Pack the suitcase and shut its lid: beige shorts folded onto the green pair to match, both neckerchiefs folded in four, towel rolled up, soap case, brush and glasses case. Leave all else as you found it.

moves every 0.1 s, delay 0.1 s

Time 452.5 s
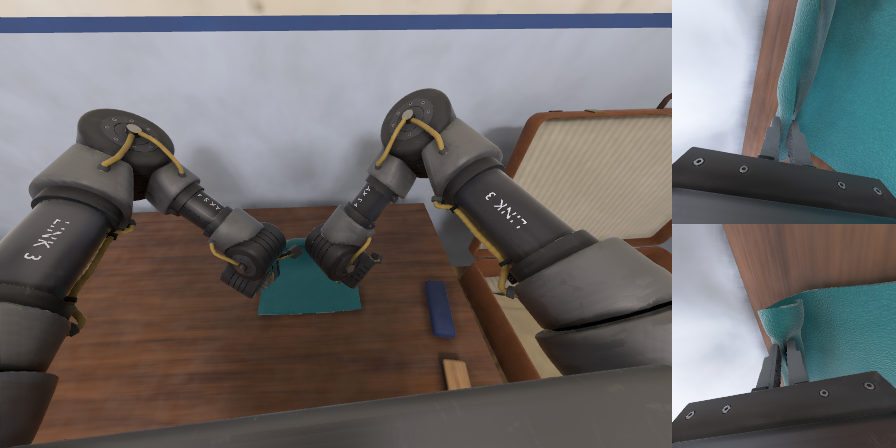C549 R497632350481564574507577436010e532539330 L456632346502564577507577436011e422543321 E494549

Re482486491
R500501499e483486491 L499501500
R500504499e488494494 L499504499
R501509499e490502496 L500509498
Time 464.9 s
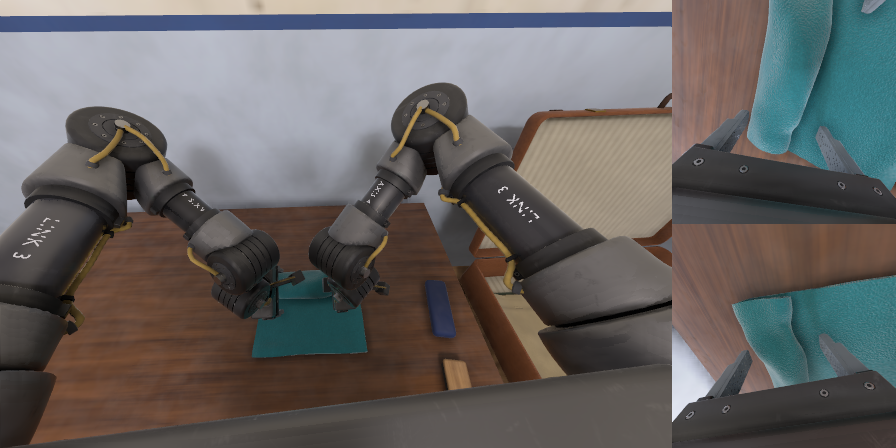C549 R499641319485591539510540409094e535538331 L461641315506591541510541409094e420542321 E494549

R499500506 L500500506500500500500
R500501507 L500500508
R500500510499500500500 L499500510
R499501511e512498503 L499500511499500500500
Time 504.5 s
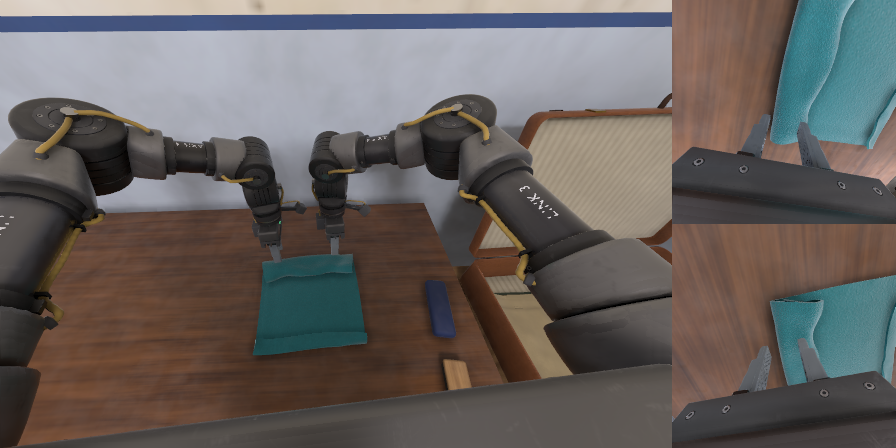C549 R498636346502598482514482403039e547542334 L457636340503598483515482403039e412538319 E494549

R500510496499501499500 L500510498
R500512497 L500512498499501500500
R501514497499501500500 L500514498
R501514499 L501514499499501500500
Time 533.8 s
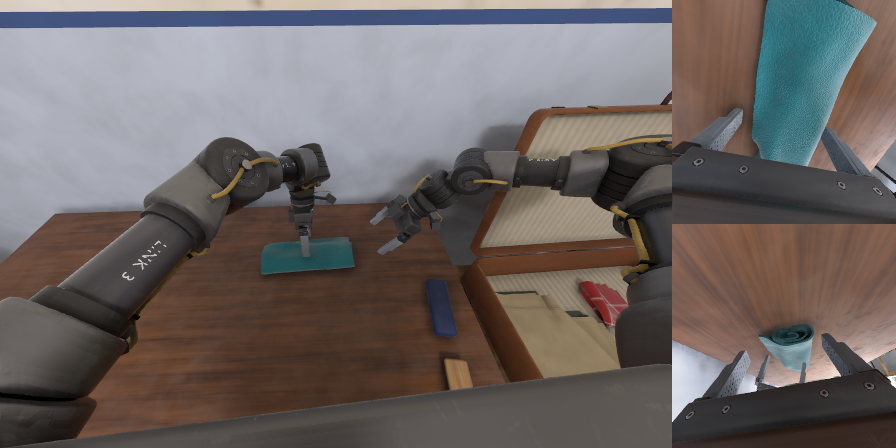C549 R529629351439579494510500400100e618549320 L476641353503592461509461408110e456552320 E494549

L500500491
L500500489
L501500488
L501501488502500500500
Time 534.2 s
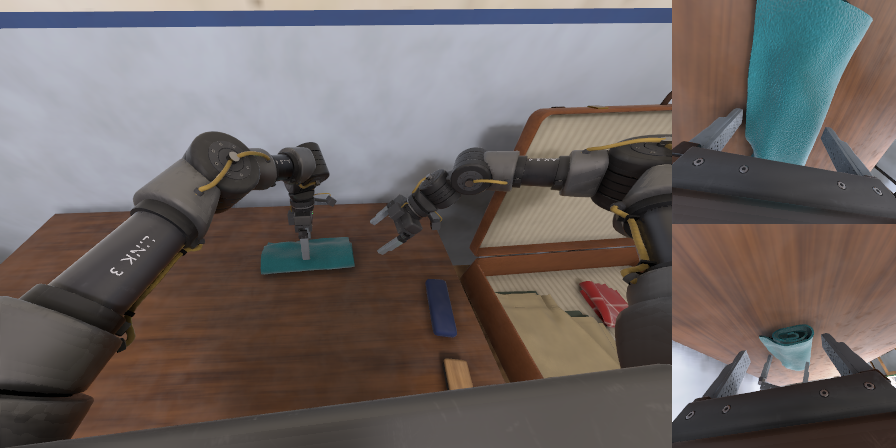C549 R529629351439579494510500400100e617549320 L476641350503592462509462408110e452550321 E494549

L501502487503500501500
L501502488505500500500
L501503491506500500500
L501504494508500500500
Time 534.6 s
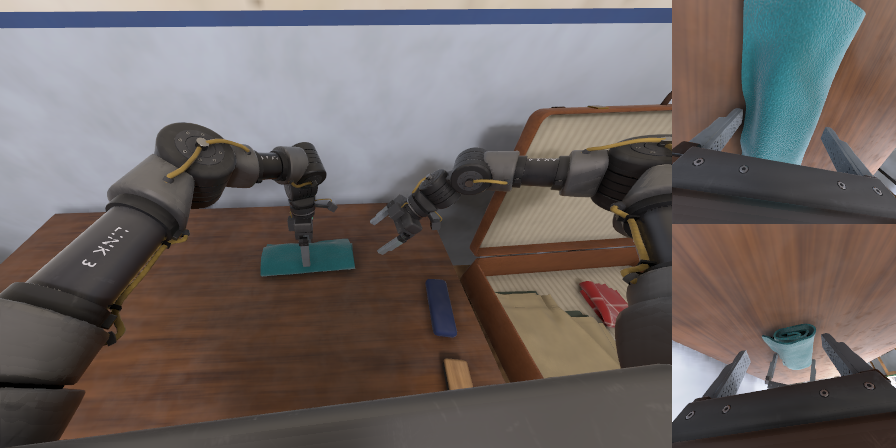C549 R529629351439579494510500400100e617549320 L477642345503594466509466406110e443548322 E494549

L501504495509500501500
L500504496510500501500
L500505498511500501500
L500505499511500500500
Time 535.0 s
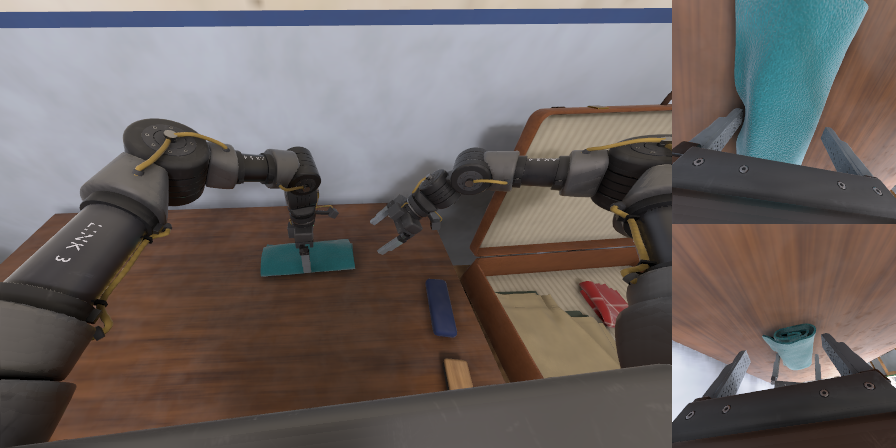C549 R529629351439579494510500400100e617549320 L477644343501598478509478403110e435546322 E494549

L500505499511500500500
L500505499511500501500
L501504499509500501500
L501503499506500500493
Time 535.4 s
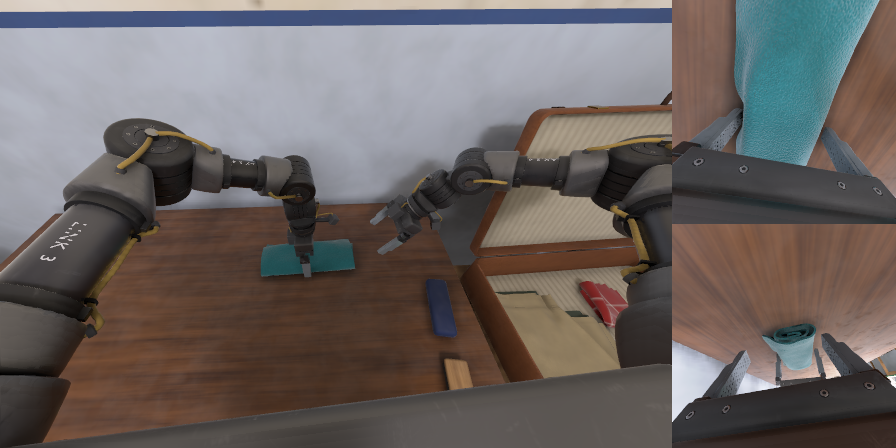C549 R529629351439579494510500400100e618549320 L477646343500600494509494401110e430546322 E494549

L500502500503500500500
L499501500502500500485
hold
L500499500500500500490
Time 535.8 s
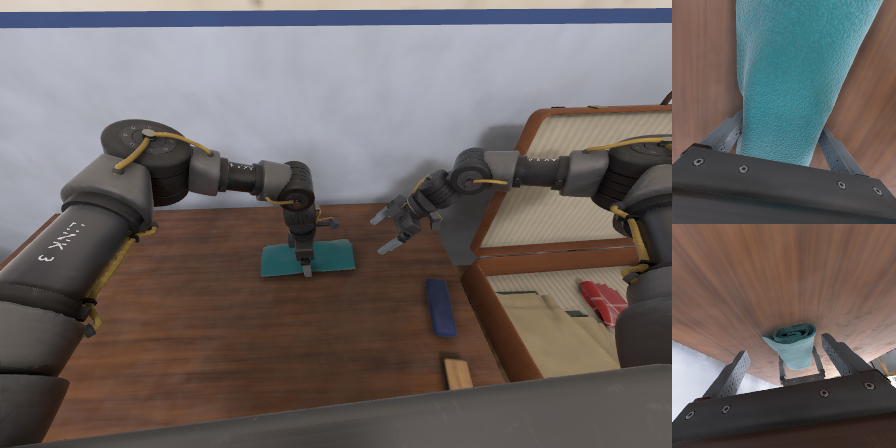C549 R529629351439579494510500400100e618549320 L477647343500600500509500400095e429547322 E494549

L500499501500500500490
L500500501501500500494
hold
L500500500500500500492
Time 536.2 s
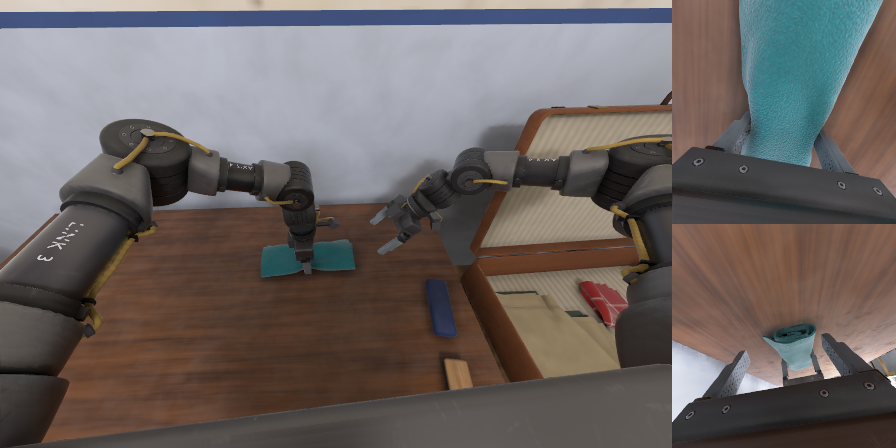C549 R529629351439579494510500400100e617549320 L477647343500600501509501400079e428546322 E494549

hold
L500500500500500501493
hold
L500500500501500500500
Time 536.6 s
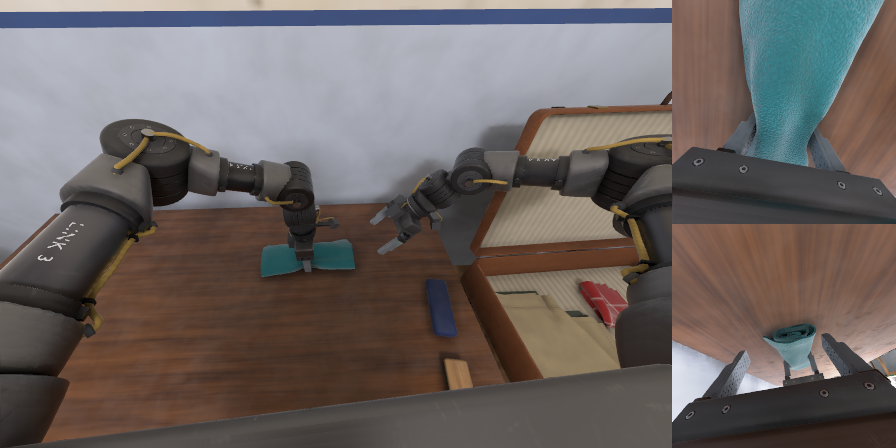C549 R529629351439579494510500400100e618549320 L477647343500600501509501400064e429546322 E494549

hold
hold
L500499500500500500490
L500499499500500500490
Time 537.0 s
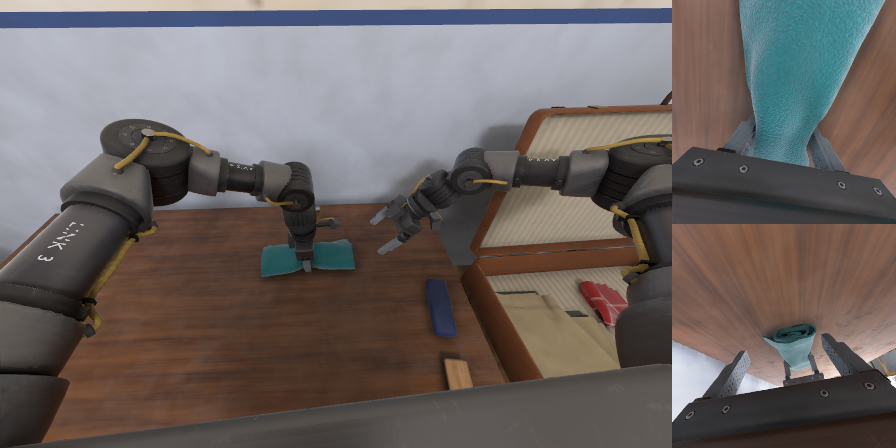C549 R529629351439579494510500400100e618549320 L477647343500600502509502400064e429546322 E494549

L500499499500500500492
L500499499
hold
L500499500500500500497
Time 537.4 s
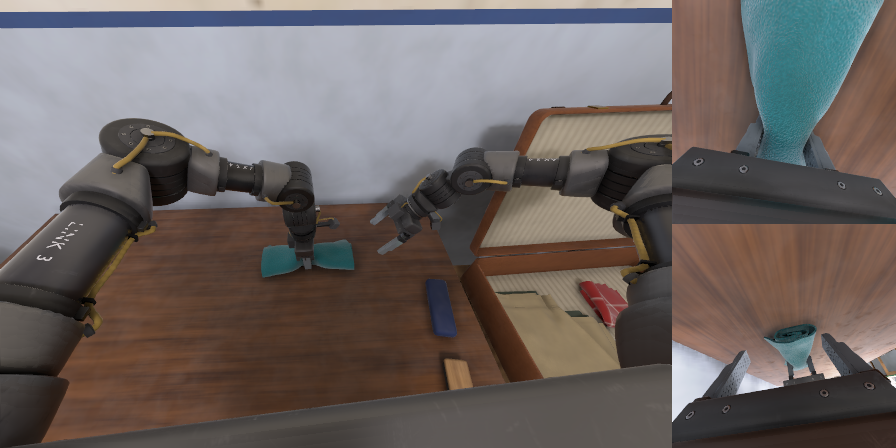C549 R529629351439579494510500400100e617549320 L477646343500600502509502400047e428546322 E494549

hold
L500499499500500500497
L500499499
L500498499500500500497
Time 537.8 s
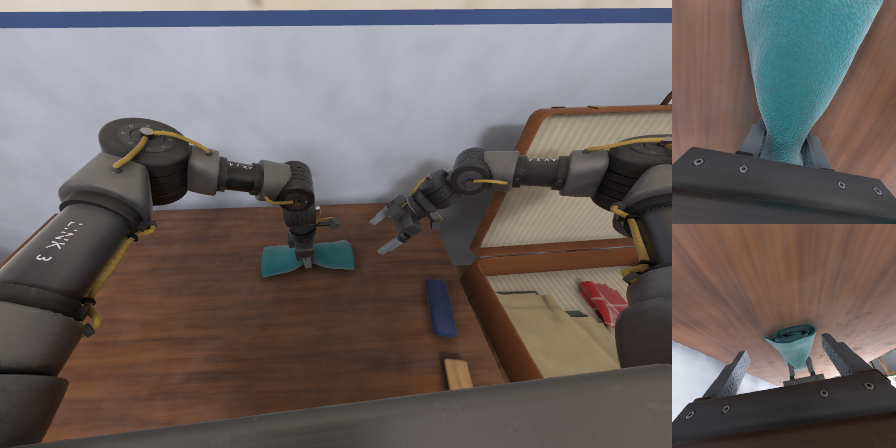C549 R529629351439579494510500400100e617549320 L477646343500600502509502400041e428546322 E494549

hold
L500499500500500500497
L499499500
L499498500
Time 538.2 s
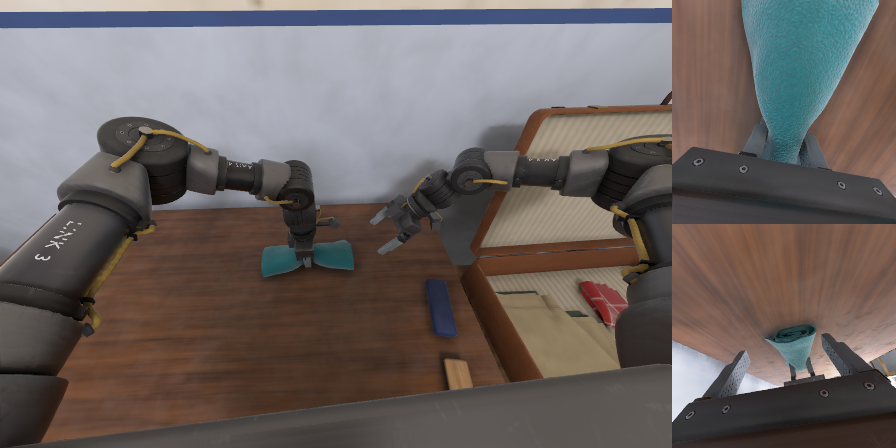C549 R529629351439579494510500400100e618549320 L477646343500600502509502400036e428546322 E494549

hold
hold
hold
L500499500500500500496
L500498499500500500493
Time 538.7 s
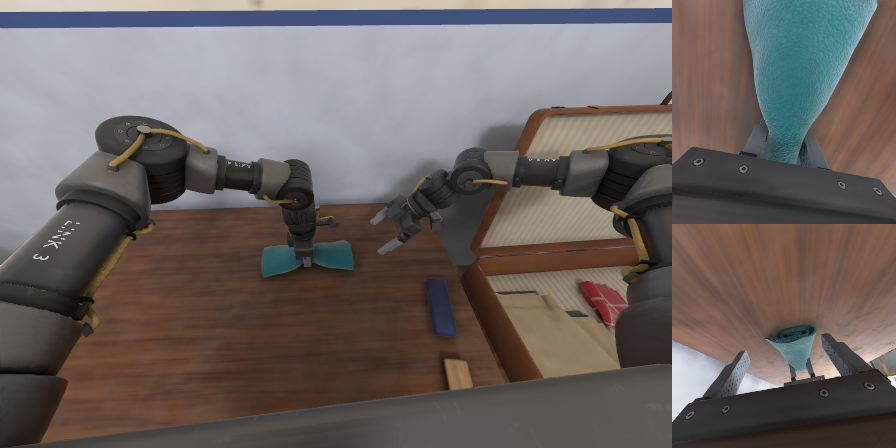C549 R529629351439579494510500400100e617549320 L477645343500600502509502400036e428545322 E494549

L500497499
L500497499500500500490
hold
L500498500
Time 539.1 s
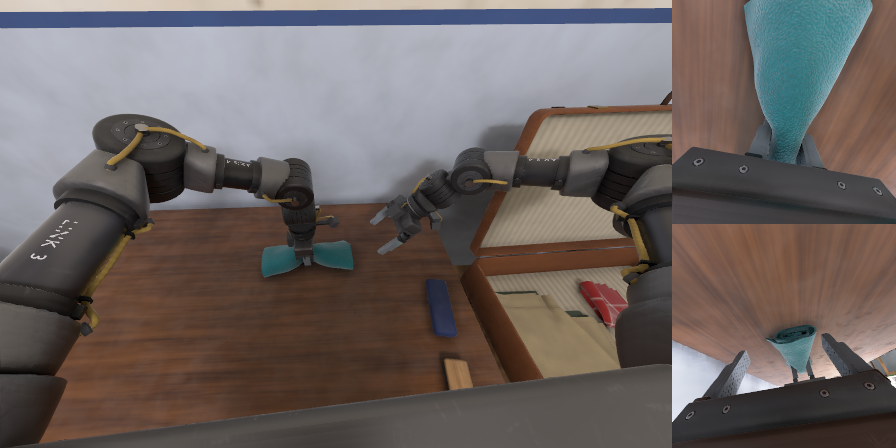C549 R529629351439579494510500400100e618549320 L477644342500600502509502400028e428545322 E494549

L500495500
L500492499
L500489497500500500496
L500487497500500500508
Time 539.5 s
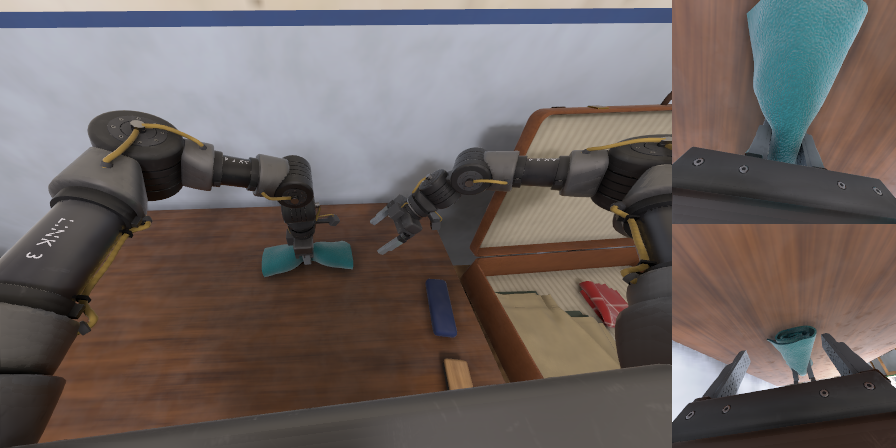C549 R529629351439579494510500400100e618549320 L477642342500600502509502400028e428543322 E494549

L501485497
L501485497
L500484496
L500485496
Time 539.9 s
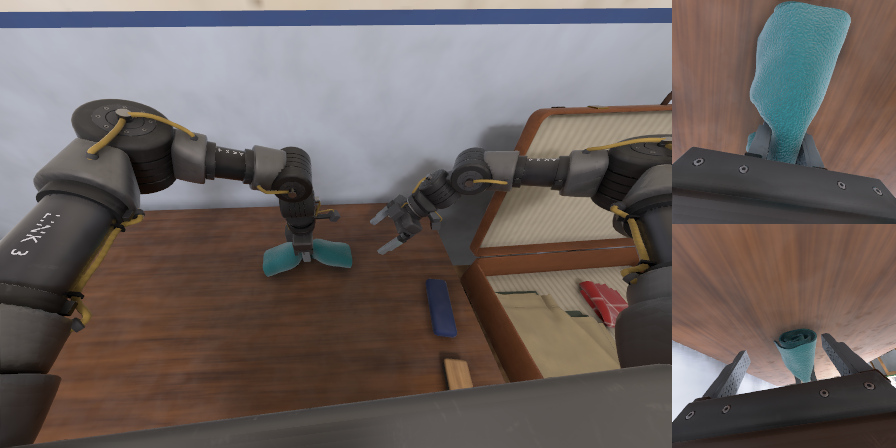C549 R529629351439579494510500400100e618549320 L478636341500600502509502400029e427540321 E494549

L500488497
L500491498
hold
L500498500
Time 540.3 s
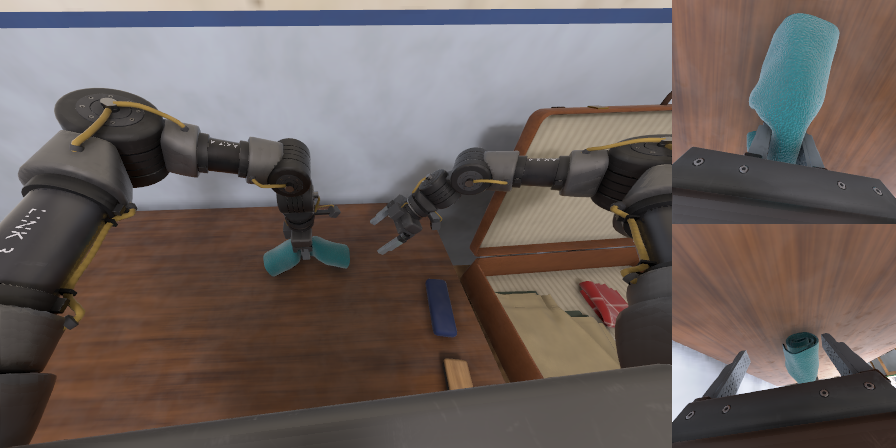C549 R529629351439579494510500400100e618549320 L478632340500600502509502400029e426536321 E494549

hold
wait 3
L500496498
L500493497500500500506
L499488495
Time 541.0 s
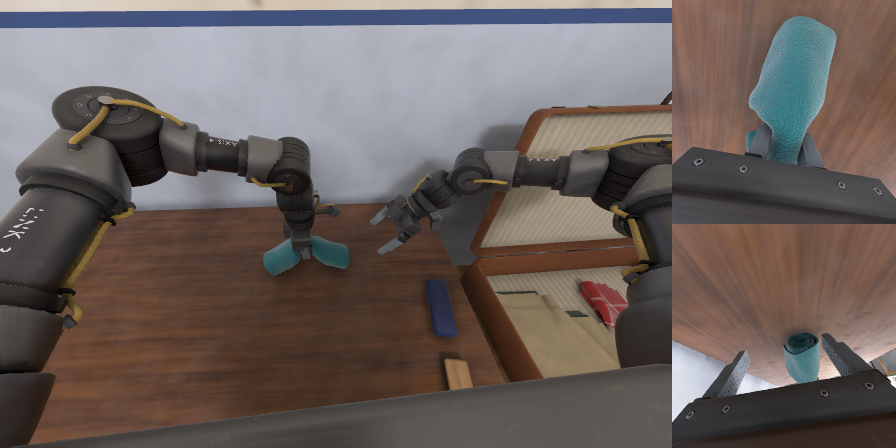C549 R529629351439579494510500400100e618549320 L478631339500600502509502400029e426536321 E494549

L499486493
L499484493
L499484493499500500505
L499483493
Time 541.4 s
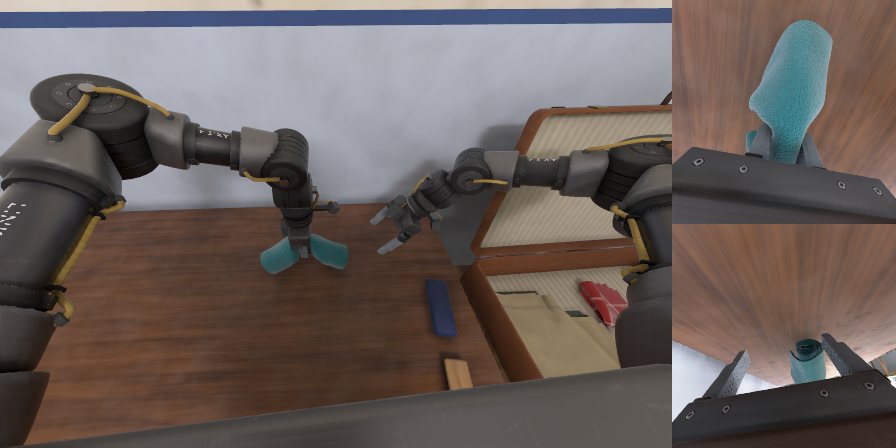C549 R529629351439579494510500400100e618549320 L477625337500600502509502400027e424532320 E494549

L499484493
L499484492e498485498
L499484493
L499486494
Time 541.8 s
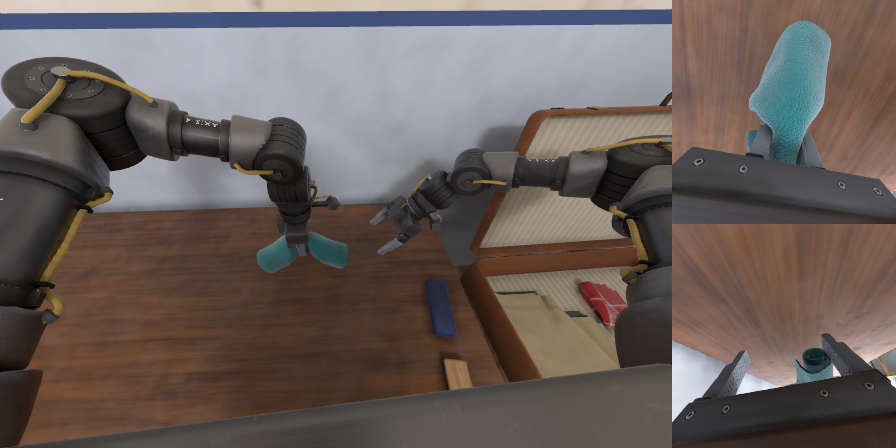C549 R529630351439579493510499400100e617550320 L477620334500600501509502400027e423529319 E494549

L500492495e500489497
L500495498
hold
hold
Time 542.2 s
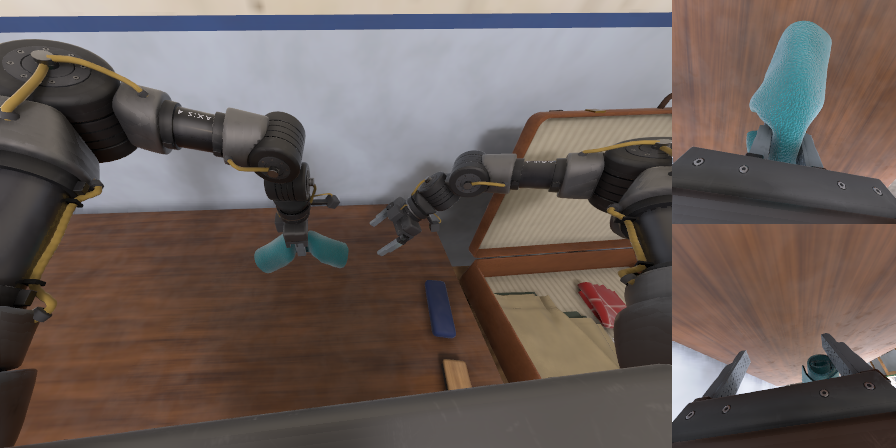C549 R529631351439579494510500400100e617550320 L477617333500600501509501400027e422524318 E494549

hold
hold
hold
hold
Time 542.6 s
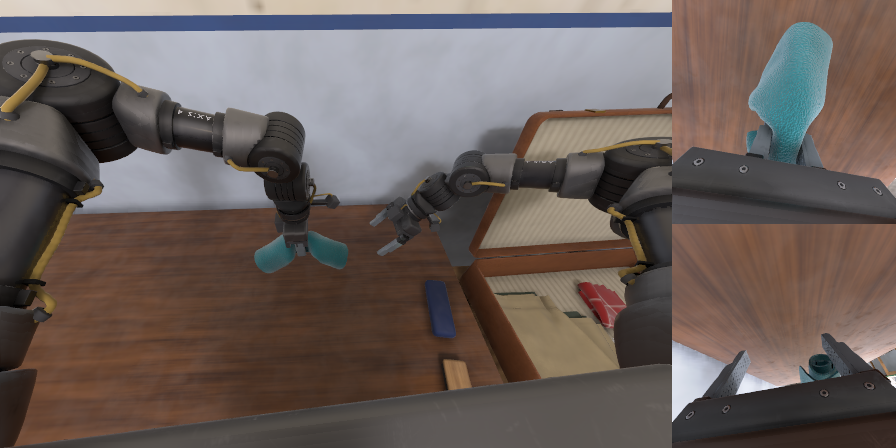C549 R529631351439579494510500400100e617550320 L477617333500600501509501400027e423524318 E494549

hold
hold
hold
hold
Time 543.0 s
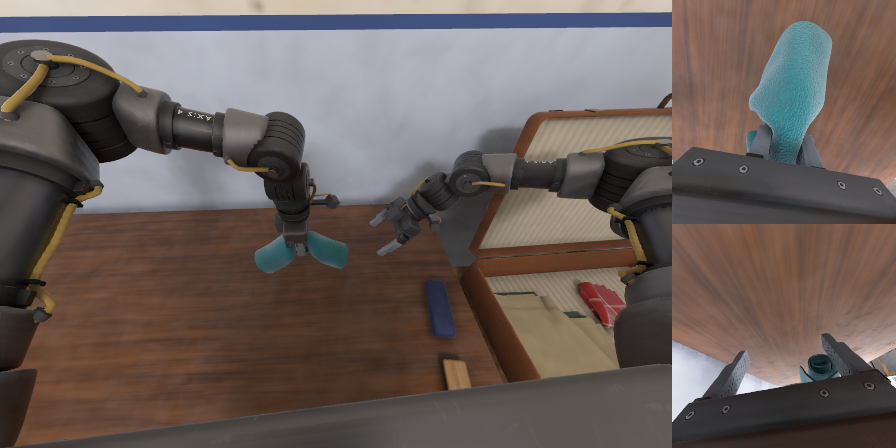C549 R529631351439579494510500400100e617550320 L477617333500600501509501400027e422524318 E494549

hold
R505495497501499497497 L500497499500501500500
R512489493502497494500 L500495498500502500500
R520481488503495491500 L500491496500504500500
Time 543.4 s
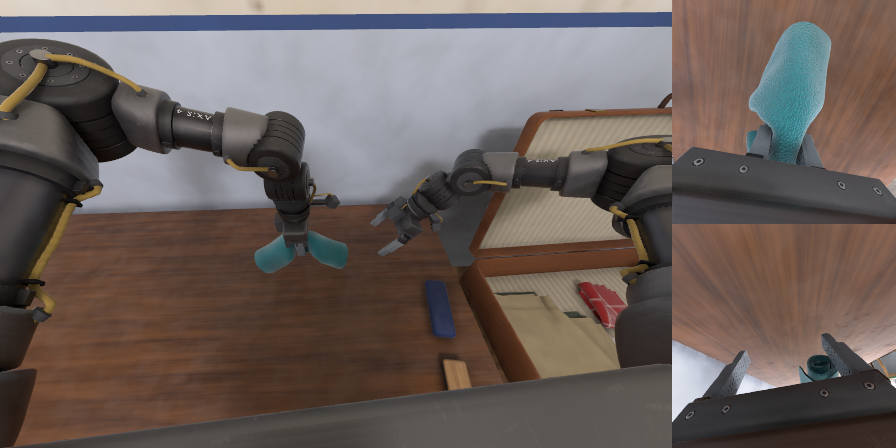C549 R530629350441580494511500401097e617549319 L477616332500600501508501400027e422524318 E494549

R524477484504494488489 L500489495500506500500
R525476482505494486500 L500488495500506500500
R524476482505493486495 L500489495499506500500
R521478481504493486500 L500490495499506500500
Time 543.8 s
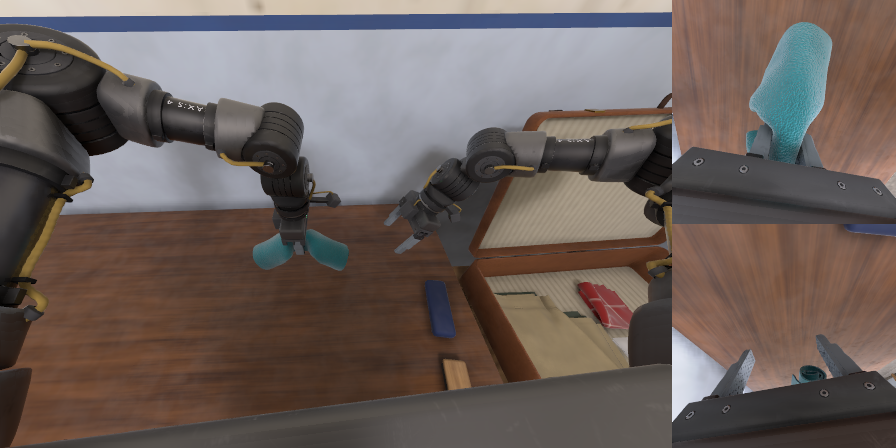C549 R539621344455589495519504402081e620539317 L477612331500600501501501400027e422521317 E494549

R518480480504493486500 L500491495499507500500
R514482478503492486500 L500491495499508500500
R511483477503490487500e489471500 L499491495499510500500
R510484476503489487500 L498492495500511500500
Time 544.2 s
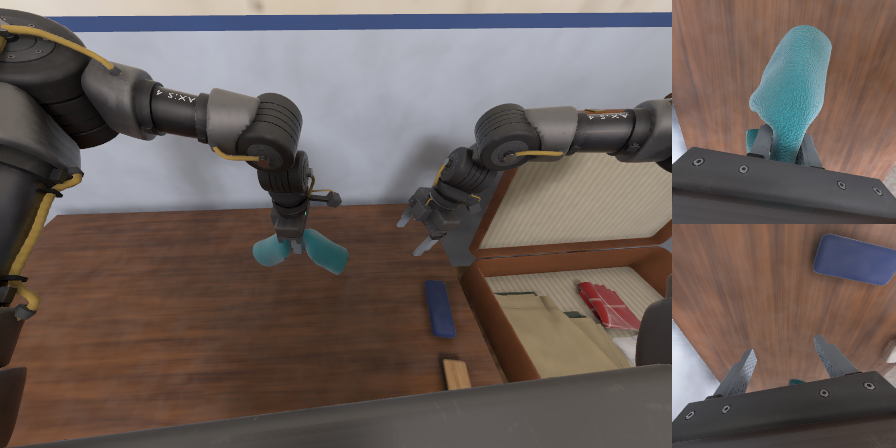C549 R546613336472596497530505405081e620529315 L477609329500600500490500400026e421518316 E494549

R509485476502489487500 L496493494500511500500
R509486475502489486500 L495492493500511500500
R508487475502489487500 L494493494500511500500
R506490479502491489500 L494495495500509500500
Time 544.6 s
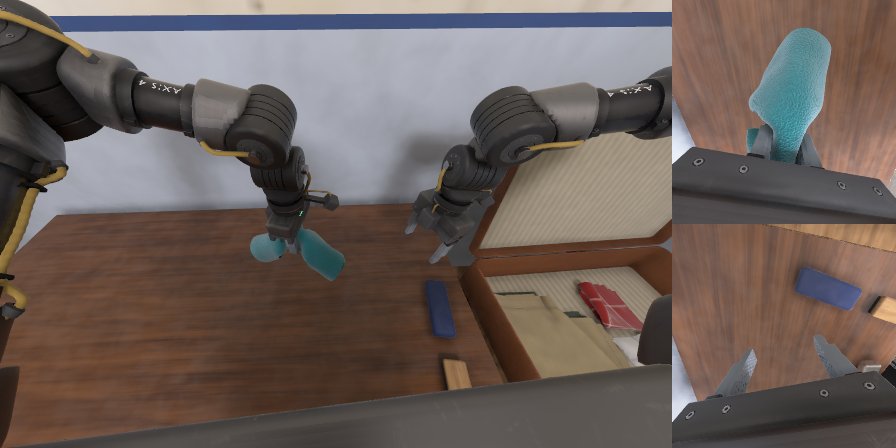C549 R550606327491600498545503411081e614518315 L475606326500600500475500403026e420515315 E494549

R504493484501494492500 L495496496500506500500
R503497491
R501499497500499499500
hold
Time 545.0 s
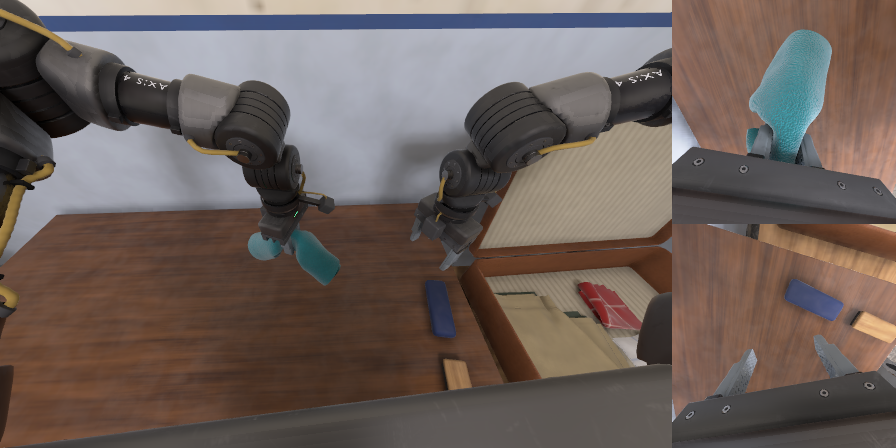C549 R552604321500600500551500414081e609512316 L474604325500600500468500405026e418514314 E494549

R500500500 L500500500500501500500
hold
hold
hold
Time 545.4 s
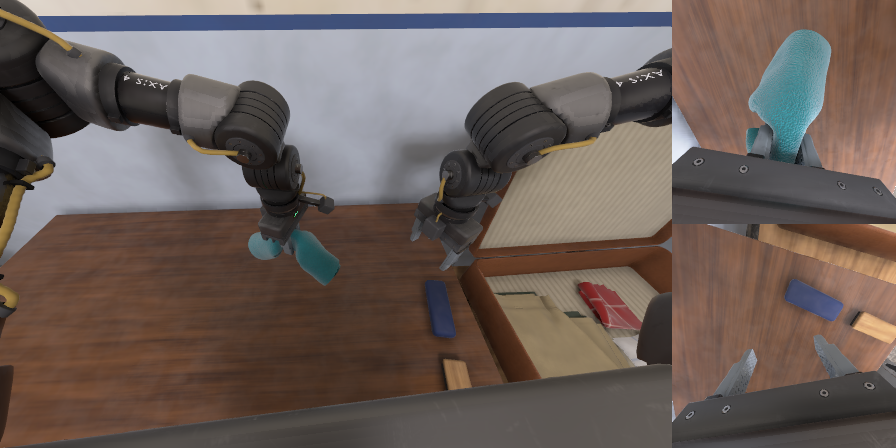C549 R552604321500600500552500414081e609512316 L474604325500600500467500405025e418514314 E494549

hold
hold
hold
hold
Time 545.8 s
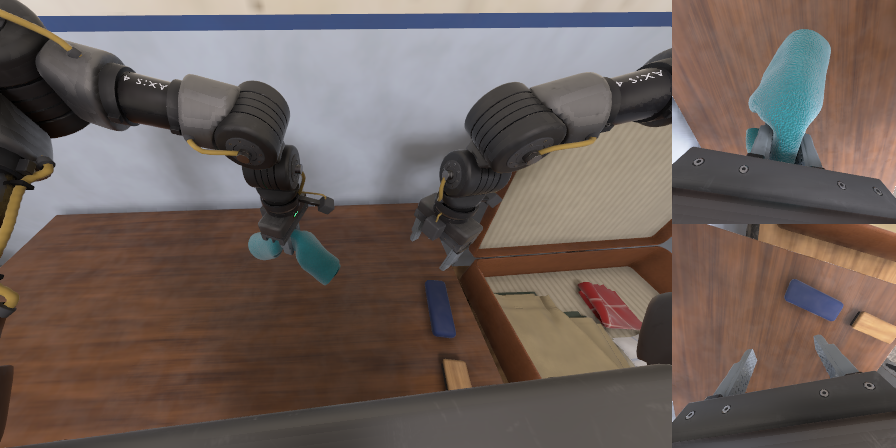C549 R552604321500600500552500414081e609512316 L474604325500600500467500405026e417514314 E494549

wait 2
Re494486496
Re488473492
Re484468490
Re482469490
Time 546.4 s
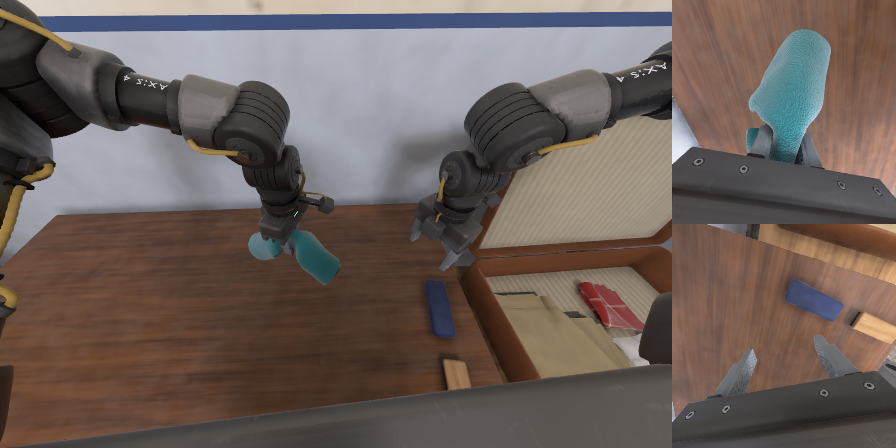C549 R552604321500600500552500414081e606507315 L474604325500600500467500405026e417514313 E494549

Re479469489
Re476469489
Re474470488
Re476476490
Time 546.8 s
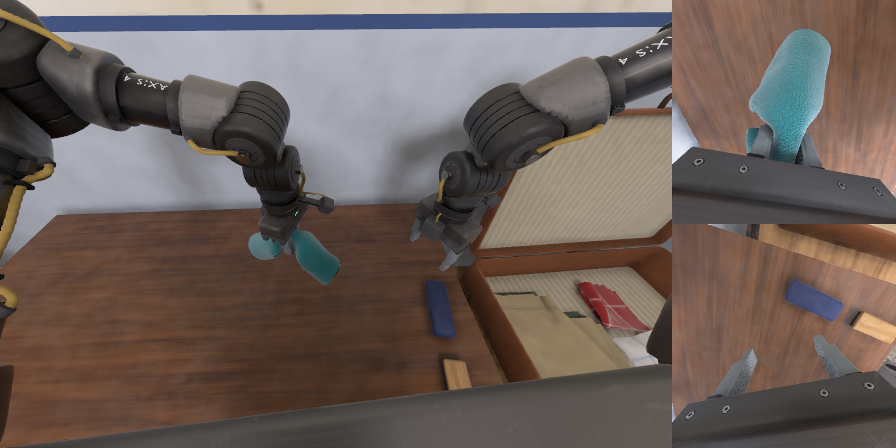C549 R552604321500600500552500414081e598494311 L474604325500600500467500405026e418514314 E494549

hold
hold
hold
hold
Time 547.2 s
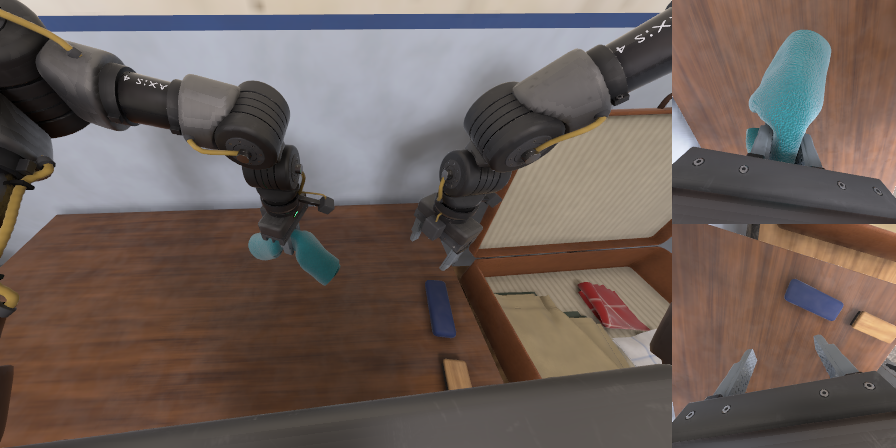C549 R552604321500600500552500414081e593488308 L474604325500600500467500405025e418514314 E494549

hold
hold
hold
hold
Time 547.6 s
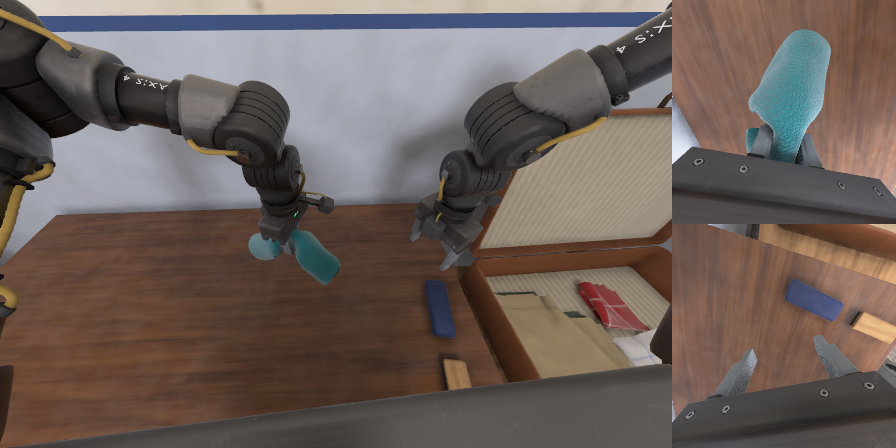C549 R552604321500600500552500414081e593488308 L474604325500600500467500405025e418514314 E494549

hold
hold
hold
hold
hold
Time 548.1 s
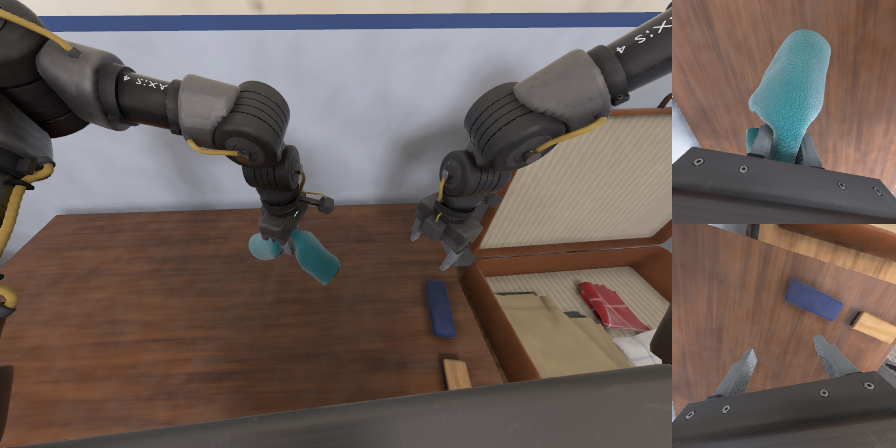C549 R552604321500600500552500414081e593488308 L474604325500600500467500405025e418514314 E494549

B499500501
B497500506
B494500513
B491500520
B487500527
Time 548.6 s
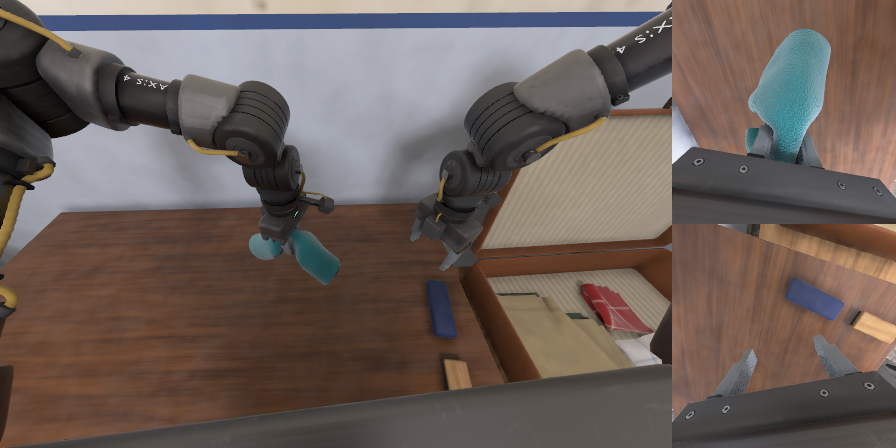C549 R552604321500600499552500414081e592488308 L474604325500600500467500405026e417514313 E494549

B484499534
B480499542
R499499499 L499499499500499500500 B477499547
B474499552
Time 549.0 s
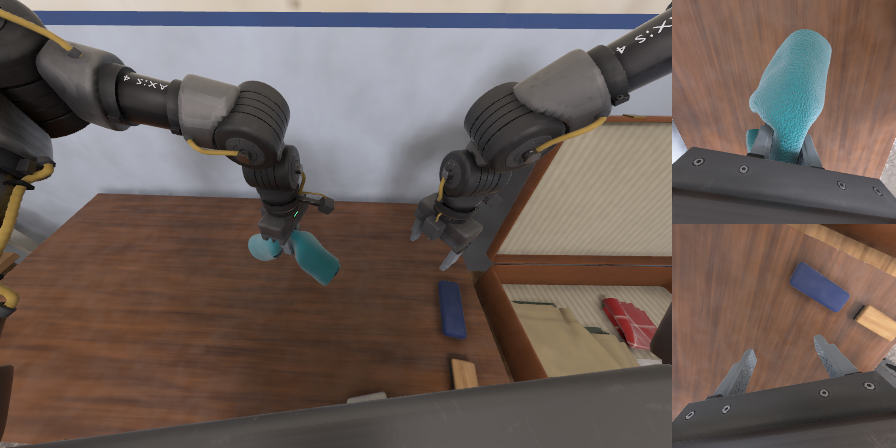C549 R552604321500600499552500414081e592488308 L474604325500600500467500406026e417514313 E494549

R499500500500499500500 B472499558
B469498565
B467498570
L499499498 B465498572
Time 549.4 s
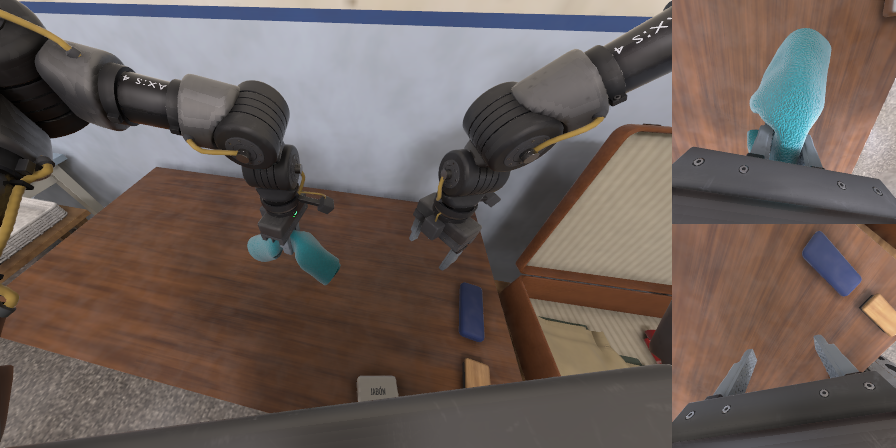C549 R552604321500600499552500415081e592488308 L474604325500600500468500405026e417514313 E494549

B463497575
B461497580
R500499499 B460497582
L500500500 B459497584
